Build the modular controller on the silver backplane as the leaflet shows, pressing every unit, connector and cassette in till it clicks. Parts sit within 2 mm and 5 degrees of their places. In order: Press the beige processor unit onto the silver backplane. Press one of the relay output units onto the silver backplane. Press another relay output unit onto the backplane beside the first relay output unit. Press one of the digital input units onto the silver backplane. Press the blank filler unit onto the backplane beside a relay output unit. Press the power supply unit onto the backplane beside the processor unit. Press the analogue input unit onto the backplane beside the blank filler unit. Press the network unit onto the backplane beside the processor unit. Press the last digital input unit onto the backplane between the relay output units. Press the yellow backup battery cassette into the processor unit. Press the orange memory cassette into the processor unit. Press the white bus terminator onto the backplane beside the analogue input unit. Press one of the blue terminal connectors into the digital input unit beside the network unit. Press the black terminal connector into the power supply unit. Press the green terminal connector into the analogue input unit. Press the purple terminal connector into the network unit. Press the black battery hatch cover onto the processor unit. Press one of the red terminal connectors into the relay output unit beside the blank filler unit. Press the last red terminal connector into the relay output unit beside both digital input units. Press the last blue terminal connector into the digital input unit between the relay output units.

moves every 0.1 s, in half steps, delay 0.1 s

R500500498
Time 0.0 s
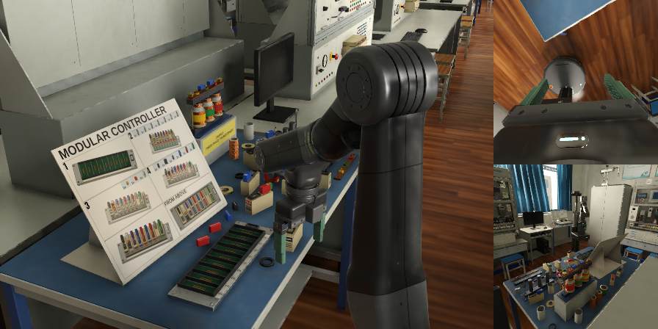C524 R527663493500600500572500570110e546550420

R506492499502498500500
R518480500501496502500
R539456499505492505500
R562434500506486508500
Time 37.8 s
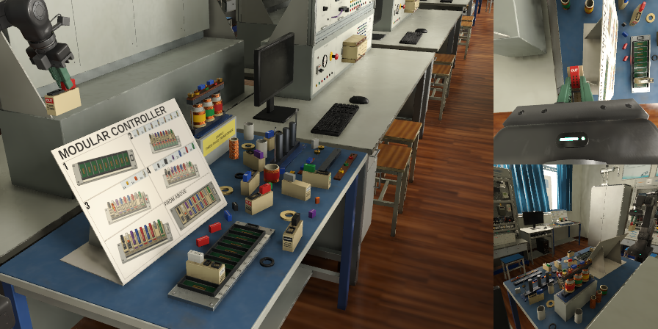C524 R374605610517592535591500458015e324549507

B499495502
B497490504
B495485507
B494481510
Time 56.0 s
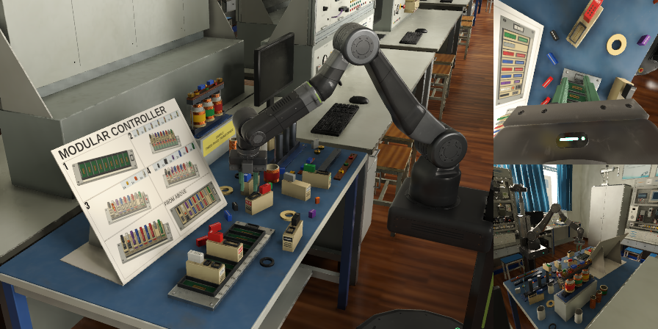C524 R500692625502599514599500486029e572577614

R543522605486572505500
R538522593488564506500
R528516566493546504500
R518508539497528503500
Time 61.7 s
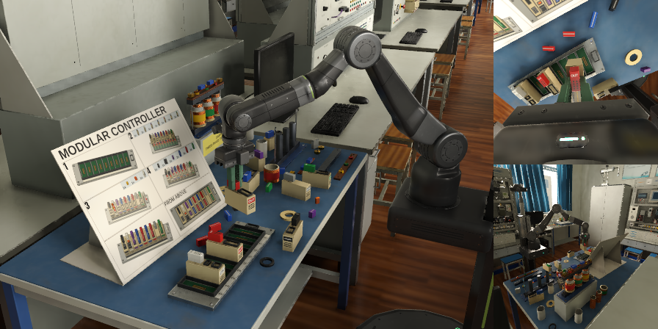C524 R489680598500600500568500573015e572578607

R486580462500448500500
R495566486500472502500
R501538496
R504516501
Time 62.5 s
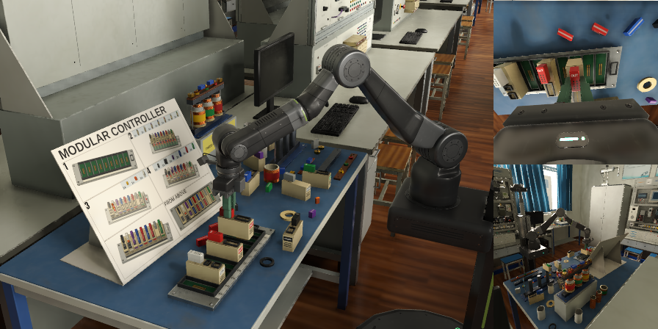C524 R485696590500600500542500591015e564589600

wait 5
R504506501
R504516501
R504524501
R504526501
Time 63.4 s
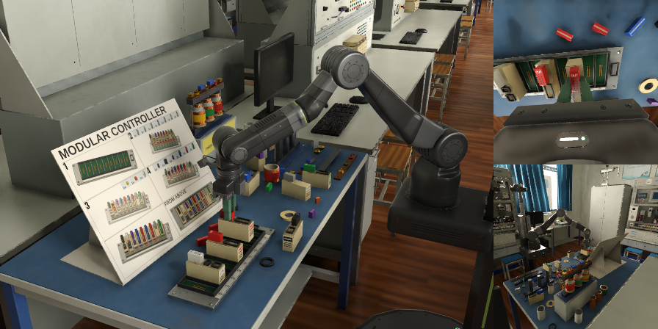C524 R485699591500600500542500591015e564590600

R504520501
R502512500
R502510500
R502514500
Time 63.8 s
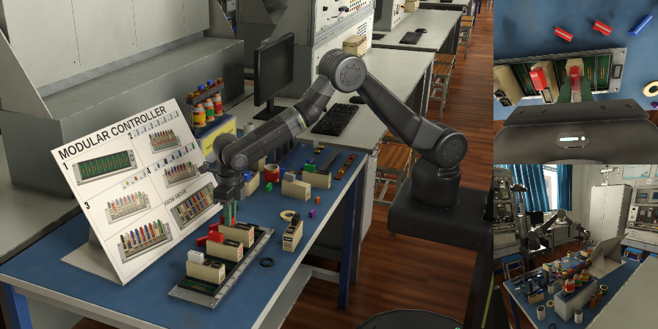C524 R486703591500600500542500591015e562592600

R504516501
R504518501
R502518500
R502524500
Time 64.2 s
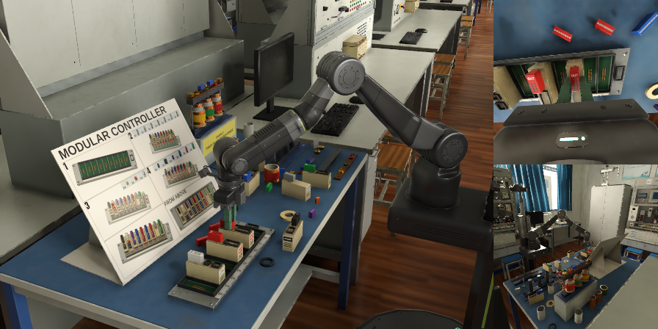C524 R486706591500600500542500591015e561593599

R502524500500498500500
hold
hold
R504512501
R504502501500500500510
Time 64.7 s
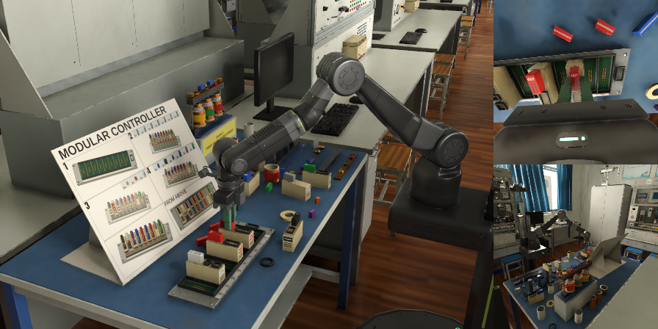C524 R485706591500600500542500591015e561594599

R504500501500500500508
hold
hold
hold
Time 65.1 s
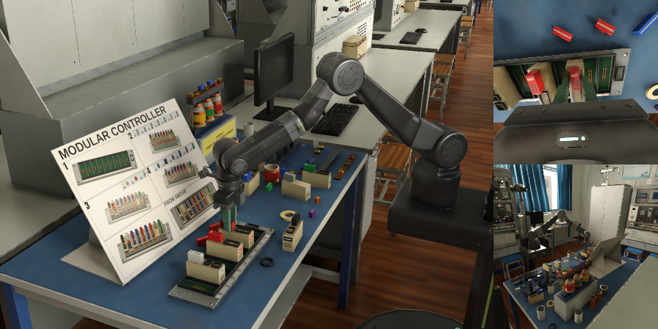C524 R486707590500600500542500591025e561594599

hold
hold
hold
R502480500
R503460505500496500500
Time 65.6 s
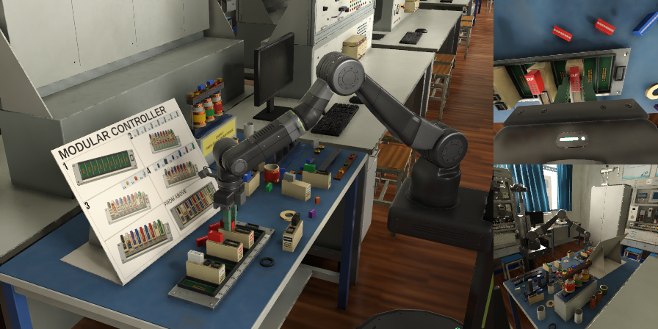C524 R486706591500600500542500591023e561594599

R505432524500480500500
R509420549500462500500
R513436583500450500500
R519468613500442500503
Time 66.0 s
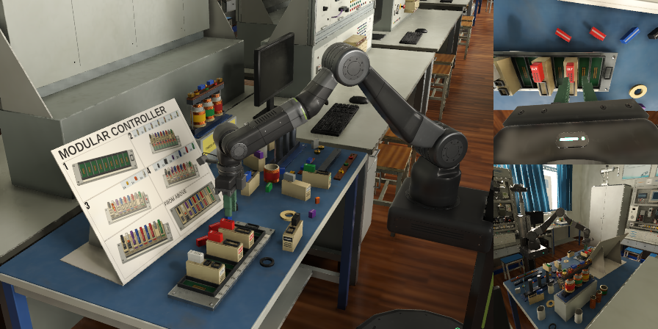C524 R486694595500600500528500596023e565587603

R520492626500438500500
R519498628500438500500
R519502628502438500500
R521504628502438500505
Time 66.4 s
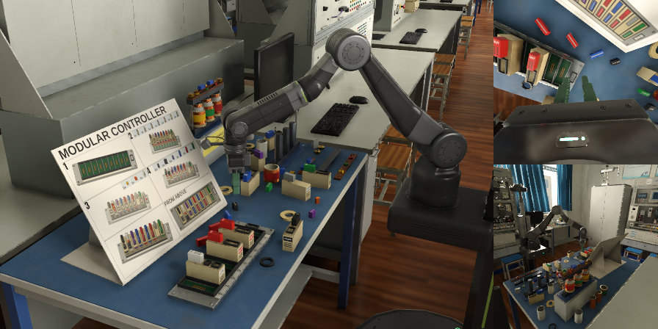C524 R490690621500600499485501599023e568581616

R521508628502438500500
R519512628502438500500
R519516628500438500500
R520518626500438500500
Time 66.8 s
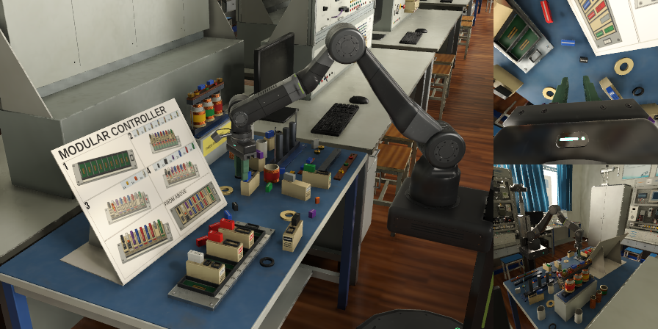C524 R494692648500600500442500582028e568580630

R519520620502440500500
R518520609502446500500
R513516577502462500500
R508510545502476500500
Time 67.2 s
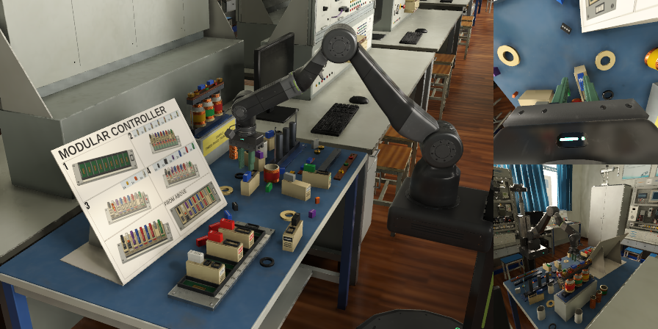C524 R497697674500600500413500550028e566583644

R505504522502488500500
R504500511500494500500
R503500505
R502500500
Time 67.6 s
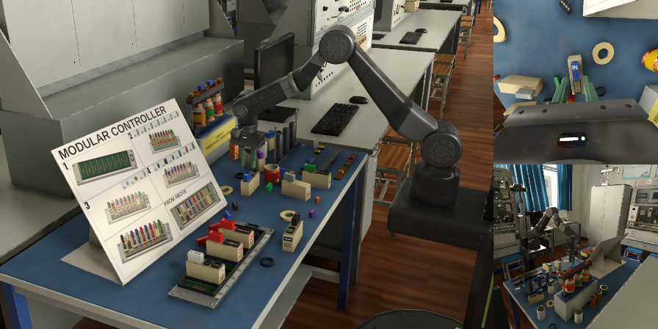C524 R498698680500600500408500539028e566585647

hold
hold
hold
R502506499
R500514498
